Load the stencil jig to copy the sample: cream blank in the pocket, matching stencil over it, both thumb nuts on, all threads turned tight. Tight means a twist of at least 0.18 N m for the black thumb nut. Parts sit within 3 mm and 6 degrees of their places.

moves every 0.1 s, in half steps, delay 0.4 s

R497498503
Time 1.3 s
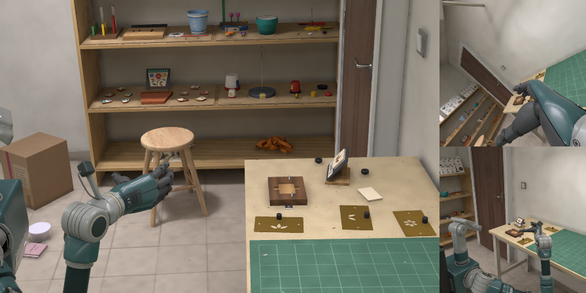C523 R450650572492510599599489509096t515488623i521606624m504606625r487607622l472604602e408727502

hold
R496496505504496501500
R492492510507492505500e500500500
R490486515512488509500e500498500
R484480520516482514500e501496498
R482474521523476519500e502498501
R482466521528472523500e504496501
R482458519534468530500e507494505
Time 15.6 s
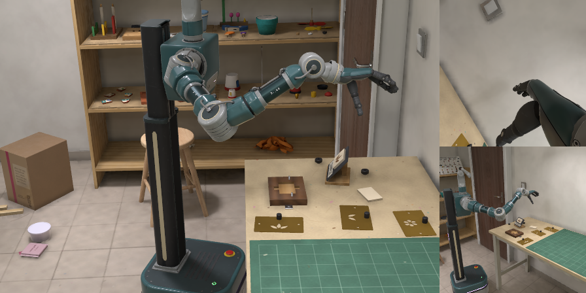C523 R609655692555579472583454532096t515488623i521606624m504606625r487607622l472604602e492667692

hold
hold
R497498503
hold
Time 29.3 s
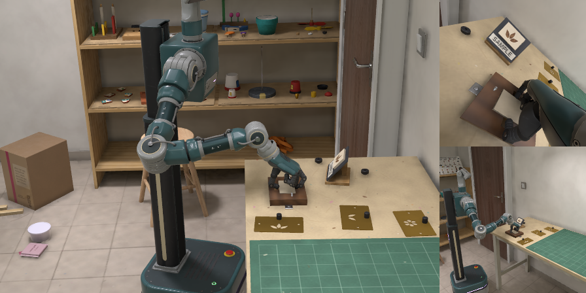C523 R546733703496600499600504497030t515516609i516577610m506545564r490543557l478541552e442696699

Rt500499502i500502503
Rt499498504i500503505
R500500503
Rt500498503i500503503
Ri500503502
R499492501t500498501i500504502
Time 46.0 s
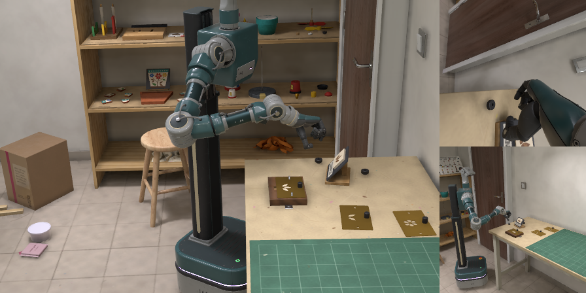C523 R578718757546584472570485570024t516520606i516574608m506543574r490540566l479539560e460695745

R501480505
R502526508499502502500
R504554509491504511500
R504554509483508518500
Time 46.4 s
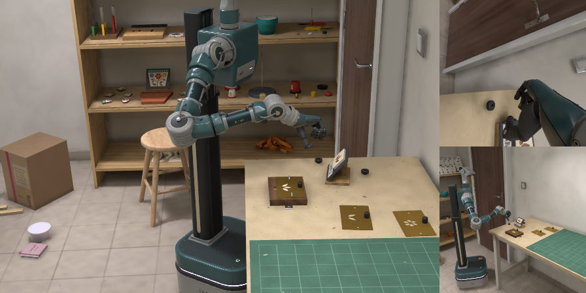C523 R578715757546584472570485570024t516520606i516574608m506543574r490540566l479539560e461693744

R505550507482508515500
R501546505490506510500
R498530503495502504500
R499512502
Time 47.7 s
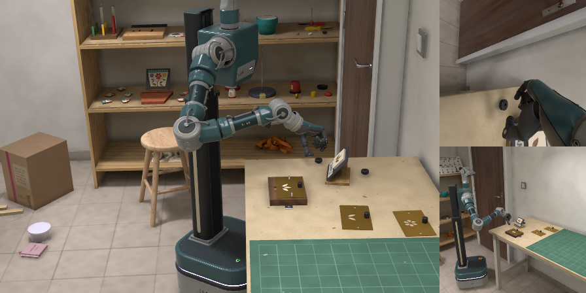C523 R579730758535585461574500567024t516520606i516574608m506543574r490540566l479539560e466701748

R501502503i501495500r500501500
R499500502t500502500i500495500
Rt500502500i500495500
Rt500503500i500495500
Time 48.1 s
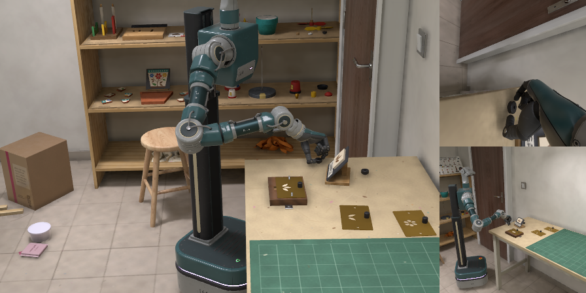C523 R580736758535585461574500567019t517523606i517570608m506543574r490540566l479539560e467703749

Rt500502500i500498500
Rt500501499i500498499r500500499
Rt501504498i501495497m500500497r500500497l500500498
Rt501507497i502493496l501500497
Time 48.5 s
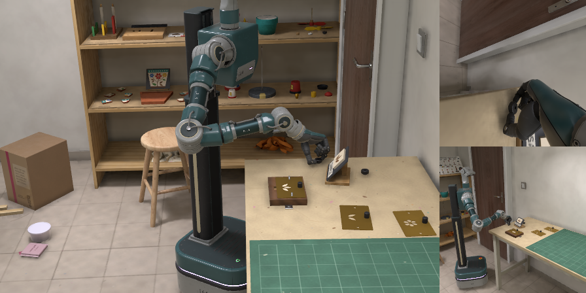C523 R580736758535585461574500567013t517526607i518564608m506543574r490540566l479539560e467703749

Rm500500497r500500497
Rt500507497i501492497m500500497r500500497l501501497
R501494503m500500497r500500497
R499474502m500500497r500500497l500500498
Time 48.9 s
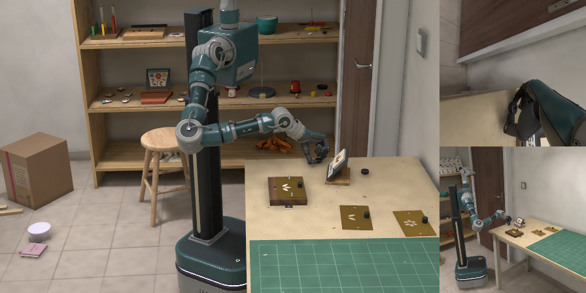C523 R580736758535585461574500567011t517527606i518563607m507543573r490540565l479539559e467703749

R497450498m500500497r500500497l500500498
R484432479
R468426456m500500497r500501497l500501498
R451434433
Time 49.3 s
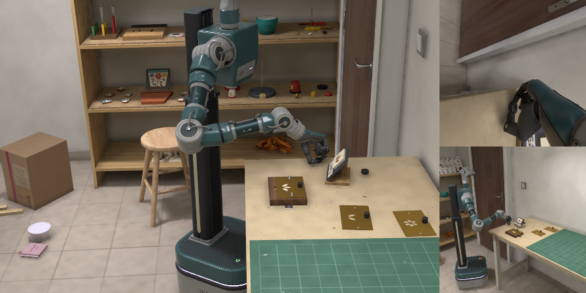C523 R580736758535585461574500567010t518529606i518564607m507543569r490540561l479540555e467703749

R440450420e433422480
R435466412m500501498r499501499l500501499
R434476409
R434488409
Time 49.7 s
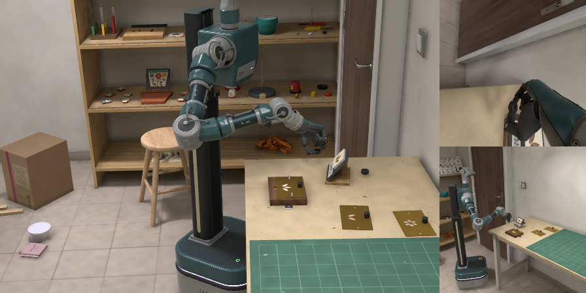C523 R576723752536585461574500567010t518529606i518564608m507543566r490541558l479540553e461692743

R434500409m500501499r500501499l500501499
R437516413
R444530424
R463542451
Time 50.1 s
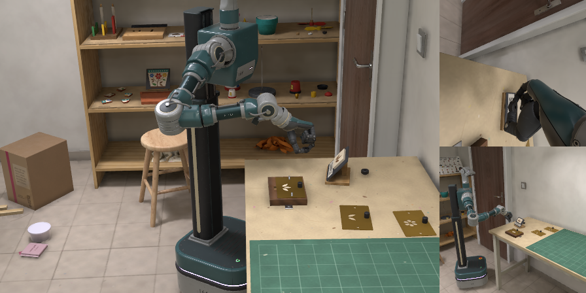C523 R563716734536585461574500567010t518529606i518564608m507544563r490542557l478541552e447675742

R482544478
R497530498
hold
hold
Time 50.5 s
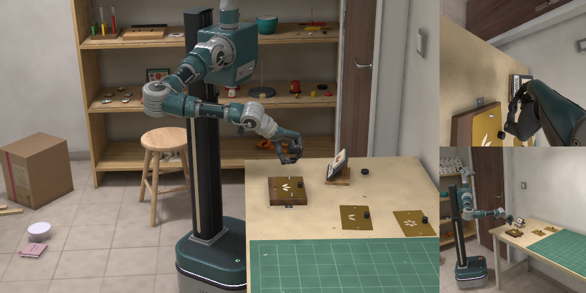C523 R551720718535585461574500567010t518529606i518564608m507545563r490542556l478542551e442665742

hold
R500502504
R500506504
R501508503
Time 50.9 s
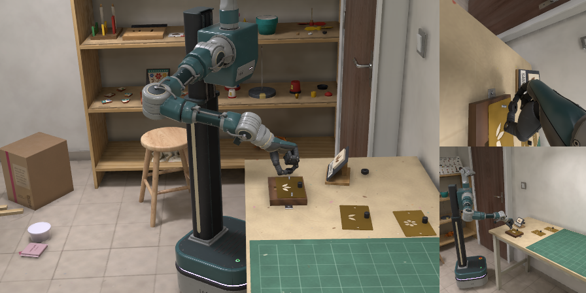C523 R550725716535585461574500567010t518529606i518564608m507545563r490542556l478542551e442668743

R501508503498500499500
R501508503
R500510504
R499510502
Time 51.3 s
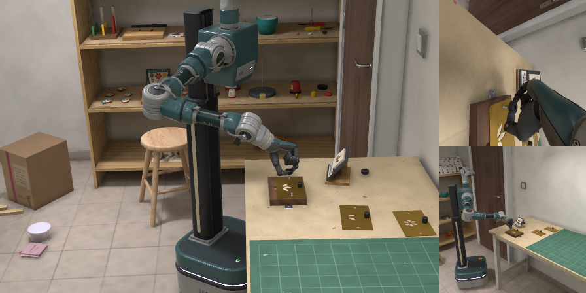C523 R550727716535585461574500567010t518529606i518564608m507545563r490542556l478542551e442668743

R499508502
R501506503
R501506503
R500504504
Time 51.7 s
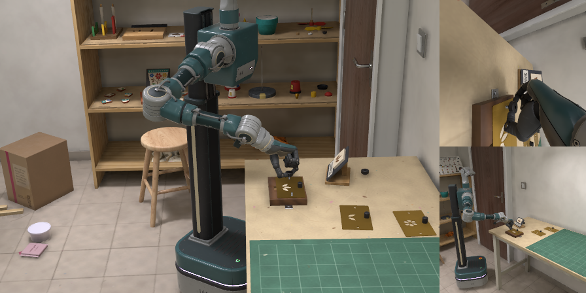C523 R550729716536585461574500567010t517529606i518564608m507545563r490542556l478542551e442670743

hold
R501498503
hold
hold
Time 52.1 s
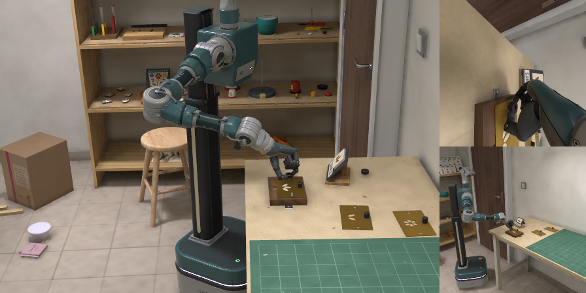C523 R550730716536585461574500567011t517529606i518564608m507545563r490542556l478542551e442671743

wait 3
R498498503510500510500t500503499i501495498
R499498502522500522500t500501500i500499500
R501498503531500527500t500499500i500501500
R501496503531500527500t500498500i500501500
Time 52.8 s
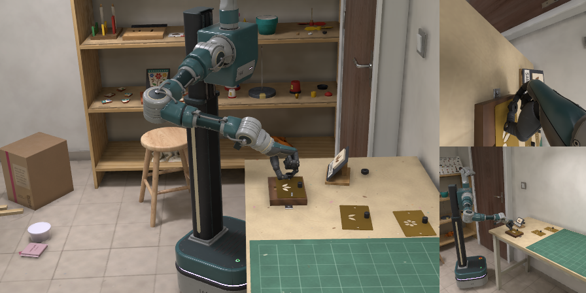C523 R550730716536585461574500567011t518529606i518564608m507545563r490542556l478542551e442671743

R503498499528500528500t500497500i500502499
R507498492528500528500t500497500i500502499
R512498486528500528500t500496499i500503499
R518496485527500525500t500498499m500499502r500499502l500499501
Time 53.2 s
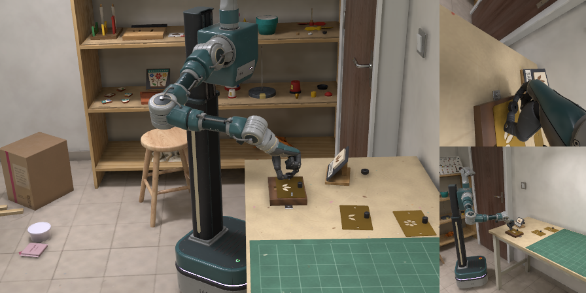C523 R550730717521595477574499567013t517528607i517566608m507545563r490542556l478542551e449678742

R520496502518500517500m500499506r500499504l501498503
R512498523m500498507l501498506
R487498550i500501501m500499507r500499507l500499504
R466498559t500501500m500500506r500499505
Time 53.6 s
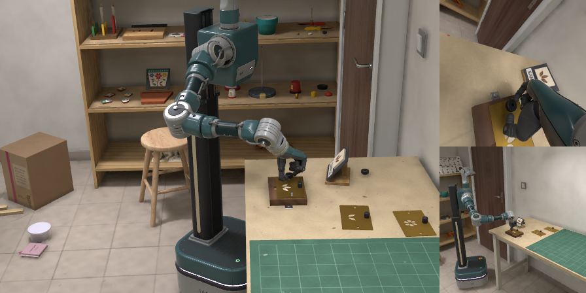C523 R551730715503600497574500567018t517524606i517568607m507545563r490542556l478542551e465685739

R459500532t504503499r500499504l500500502
R469500482t504504499
R494500434t501501500r500500501
R522502434r500500501l500500501
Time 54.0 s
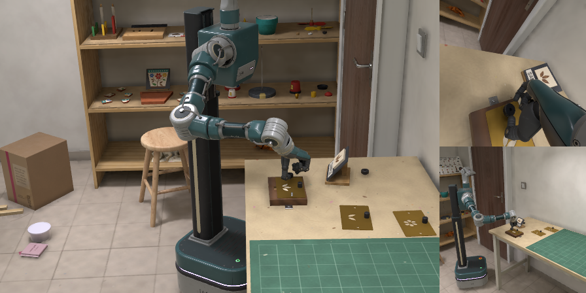C523 R549730720500600499574501567020t514521607i517569608m507543571r490540563l478540556e462684739

R538500478i499497499l500500501
R533502531i500494498
R506498570
R476496569i500499500m500500501l501500501
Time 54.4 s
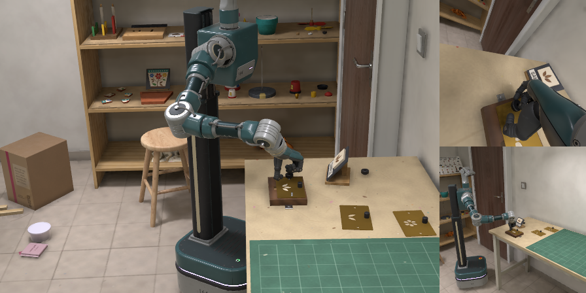C523 R548730714500600500574500568019t517525606i517574609m507544574r490540565l478540558e465685739

R460496530
R466498478t502505498i500501500l501499501e482484499
R494500434t500501499e527500493
R522502434
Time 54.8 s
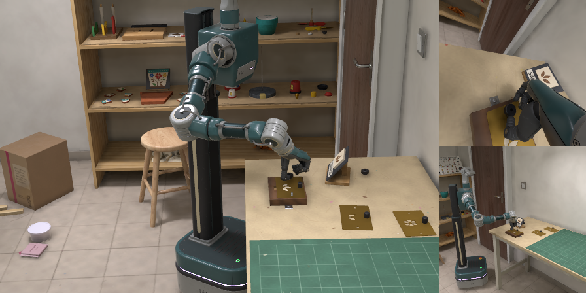C523 R549730721500600499574500567021t515521608i517569607m507544574r490540566l478540559e462685740

R541500477
R533500531i500494499
R505498572
R474496570i500499500
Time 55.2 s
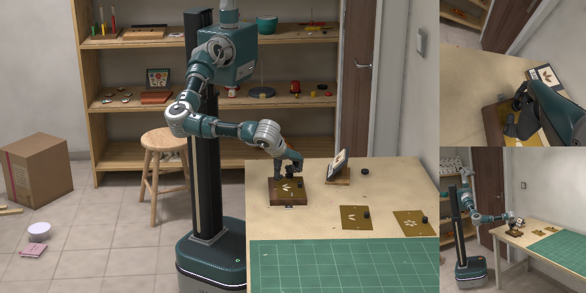C523 R548730714501600500574500568020t517525606i517574608m507544574r490540566l479539560e465685739

R462498531
R468498479t503504499i500501500
R494500434t501501500
R522500434
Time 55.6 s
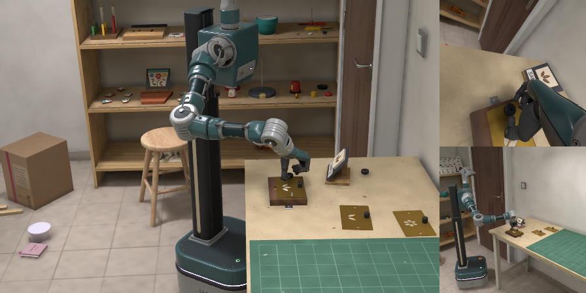C523 R549730721500600499574501567020t515521607i517569607m507544574r490540566l479539560e462685740

R541500477
R533500531i500494499
R506498570i500498500
R474496570
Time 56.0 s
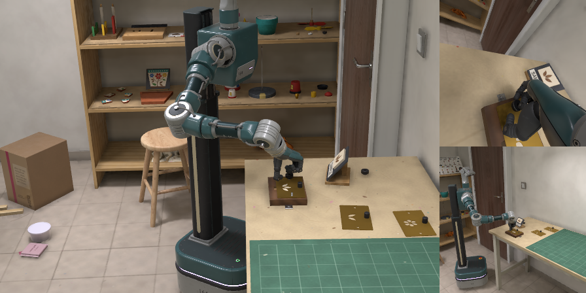C523 R548730714501600500574500568020t517525606i517575608m507544574r490540566l479539560e465685739

R460498530
R466498478t502504498
R494498434
R523502435t500501500
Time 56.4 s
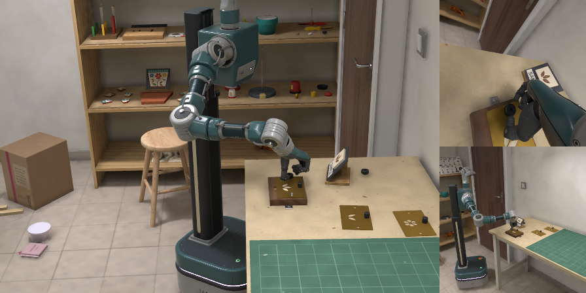C523 R549730720500600499574500567020t516521608i517569608m507544574r490540566l479539560e462685740

R541500477t499500500
R534500529i500494498e517504498
R506498570t500499500
R474496570i500499500
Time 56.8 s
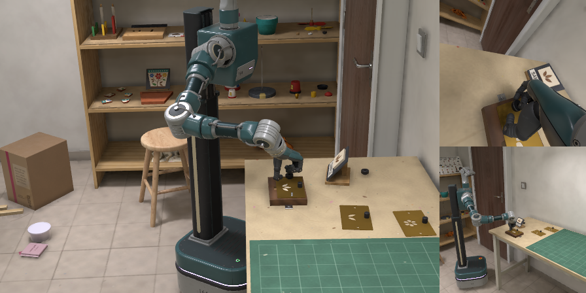C523 R548730714501600500574500568019t517525606i517574609m507544574r490540566l479539560e465686739

R459500532i500501500
R468500479t503504498
R494500434i500501500
R523500435t500501500
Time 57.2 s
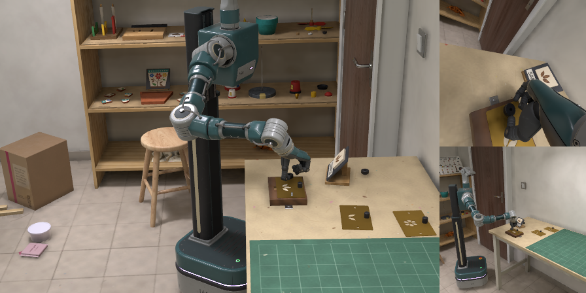C523 R549730720500600499574501567020t515521608i517569607m507544574r490540566l479539560e462684740

R541500477
R533500531i500494499
R506498570t500499500i500498500
R474494570
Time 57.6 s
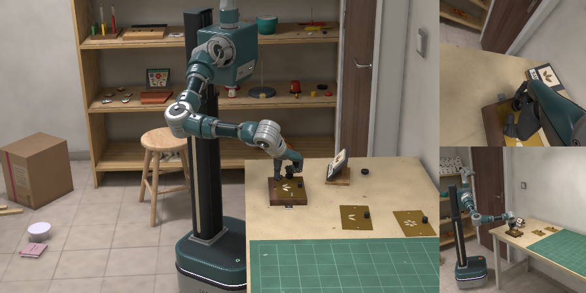C523 R548730714501600500574500568019t517525606i517575608m507544574r490540566l479539560e465685739

R461498533
R467498481t503504498
R494500434t500501500
R520502429
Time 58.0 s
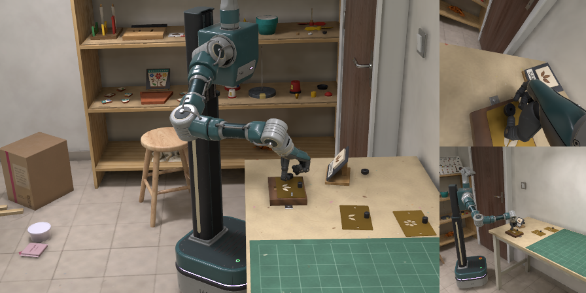C523 R549730720500600499574501567020t515521608i517569608m507544574r490540566l479539560e462685740

R524500449
R509500477
hold
hold
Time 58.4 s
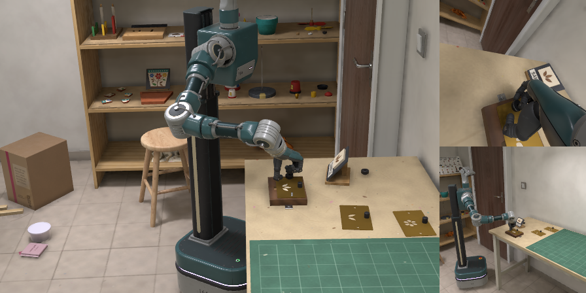C523 R548730714501600500574500568020t517524606i517575609m507544574r490540566l479539560e465686739

R501498503
hold
hold
R515498530
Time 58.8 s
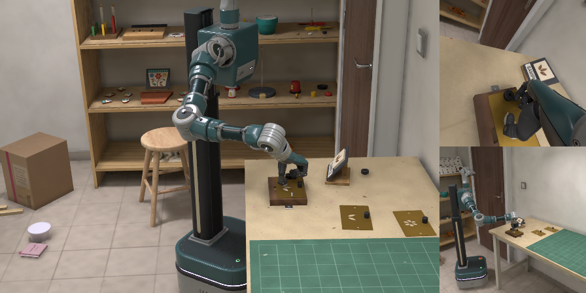C523 R549730710500600500574500567017t517524607i517569608m507544574r490540566l479539560e468686739

R525496556
R508498574500500500500e469496505
R477498565
R458500529
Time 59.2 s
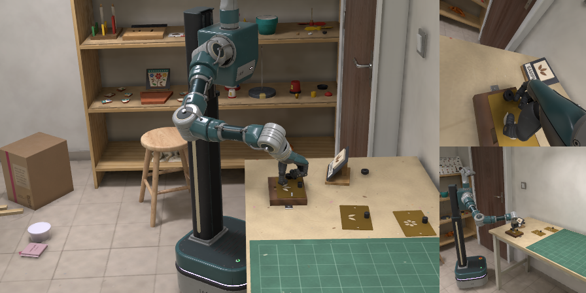C523 R550730711500600500574500567017t517524607i517569608m507544574r490540566l479539560e468686739

R466500483t505504498
R493498436t502502499
R523502435t500500499
R539500476t499500500
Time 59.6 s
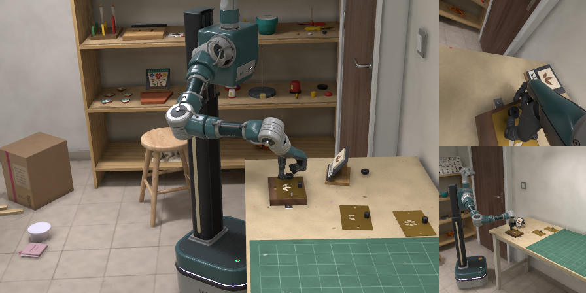C523 R548730722500600500574500567018t516523607i517569608m507544574r490540566l479539560e460684740

R534500529
R504498569
R475496571
R457498531
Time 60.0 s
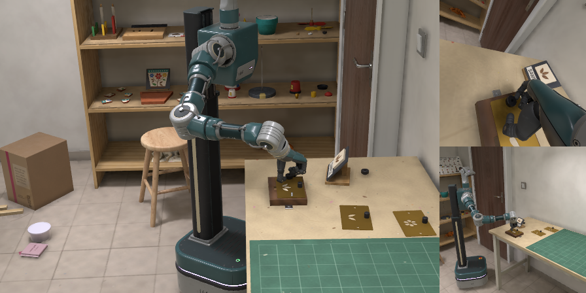C523 R551730712500600500574500567018t517525606i517570608m507544574r490540566l479539560e468686739

R467498481t505505498
R494500434t502502499
R524502433t501500500
R539502476t499499500
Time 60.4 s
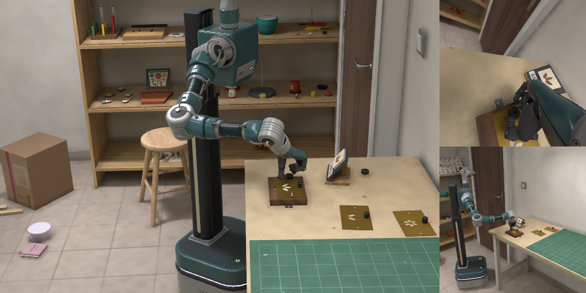C523 R548730722500600500574500567018t516523607i517569608m507544574r490540566l479539560e460685740

R533500531i500494498
R505498572i500499499
R475496571e444482505
R458498529t504503499i500501500
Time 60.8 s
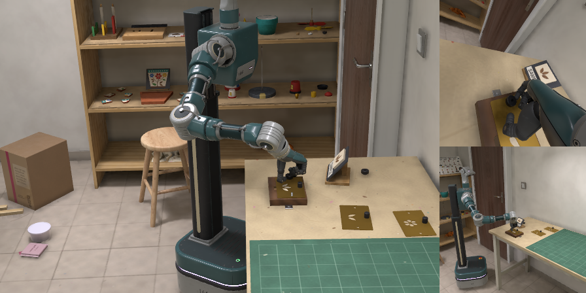C523 R551730712500600500574500567018t518525606i517570608m507544574r490540566l479539560e468686739

R467498481
R494498434
R523502435
R539502476
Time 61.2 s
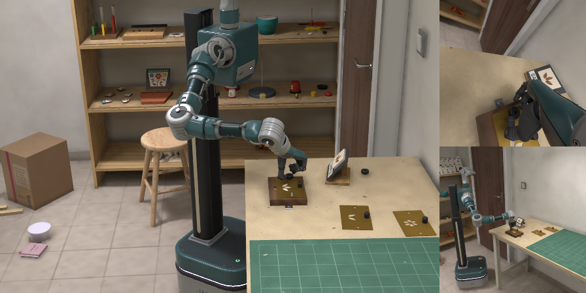C523 R547730722500600500574500567018t516523607i517569607m507544574r490540566l479539560e460684740

R533500531i500494499
R506498570i500498500
R475496571
R460500530i500501500
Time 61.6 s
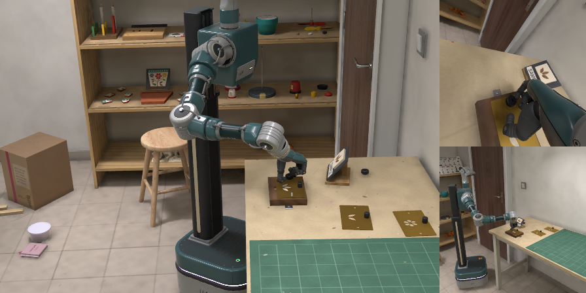C523 R551731712500600500574500567018t517525606i517571607m507544574r490540566l479539560e468686739

R467498481
R494498434
R522502434
R539502476
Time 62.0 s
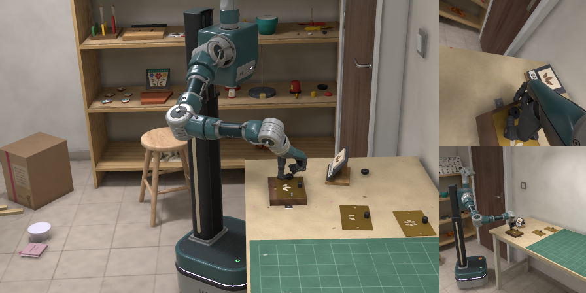C523 R548731722500600500574500567018t517524607i517569607m507544574r490540566l479539560e460685740

R533500531i500494499
R506498570i500498500
R475496571e443484507
R459500532e452478503
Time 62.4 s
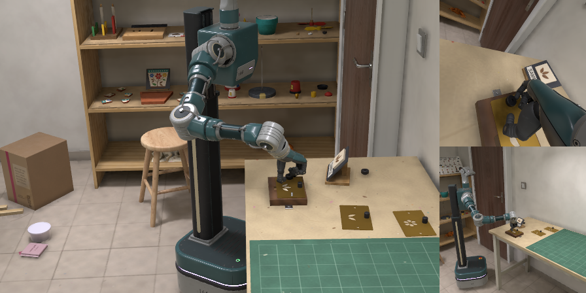C523 R551731712500600500574500567018t517525606i517571608m507544574r490540566l479539560e468687739

R466500483
R493498436
R523502435
R541500473
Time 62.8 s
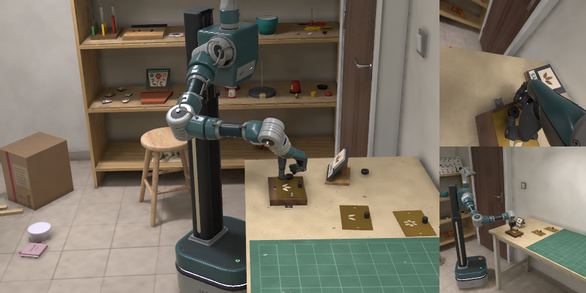C523 R548731722500600500574500567018t516523607i517569608m507544574r490540566l479539560e460684740

R535500527i500494498
R506498570
R475496571t499500500
R457498531t504503500i500500501
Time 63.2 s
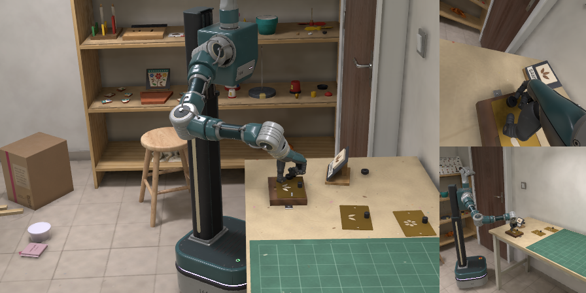C523 R551731712500600500574500567018t517525606i517570608m507544574r490540566l479539560e468686739

R461500487t509504499
R493498440t504502499
R523502435t501500500
R541500473
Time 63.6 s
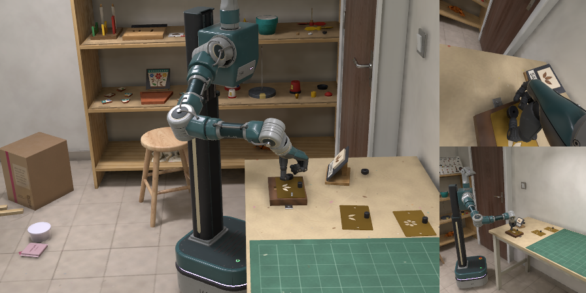C523 R548731721500600500574500567019t514523607i517569607m507544574r490540566l479539560e460685740

R533500526t499500500i500494498
R506498570
R475496571
R458498529i500501500
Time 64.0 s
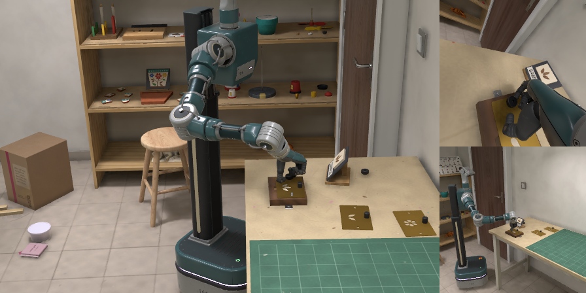C523 R551731712500600500574500567018t518524607i517570608m507544574r490540566l479539560e468687739

R462498485t509505498
R492498438
R523502432t501500500
R538502462
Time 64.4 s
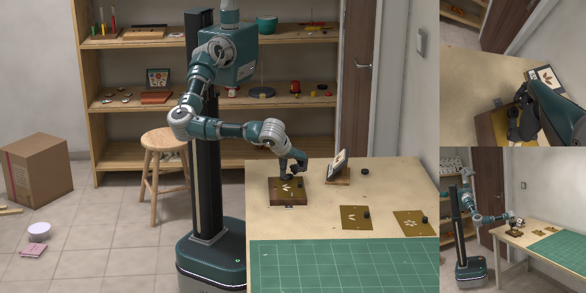C523 R548731722500600500574500567019t515522607i517569608m507544574r490540566l479539560e460685740

R529500503t499499500i499497498e524502495
R505498535i500499500
R483494538
R481496526
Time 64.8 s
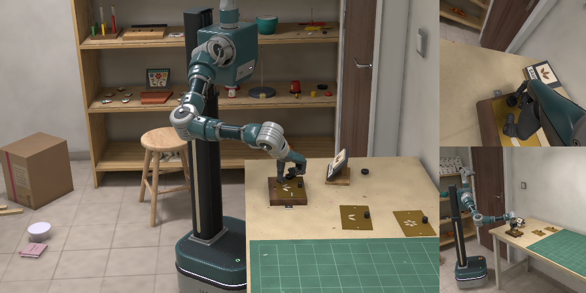C523 R550731711500600500574500567018t517525606i517571608m507544574r490540566l479539560e469687739

R491498511i500499500
hold
hold
hold
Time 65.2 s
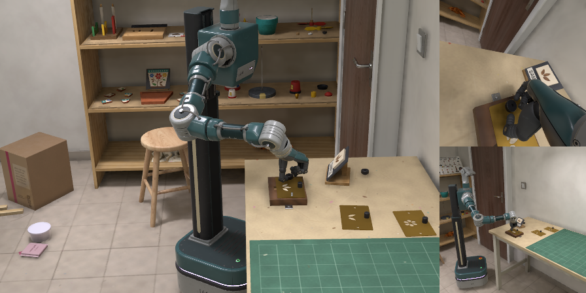C523 R549731717500600500574500567018t517524606i517571608m507544574r490540566l479539560e464686740

R500500504500504500500t501505500i501495500
R501500503500508500500
R501500503500510500500i501495500
R501500503500510500500t500499500i500495500
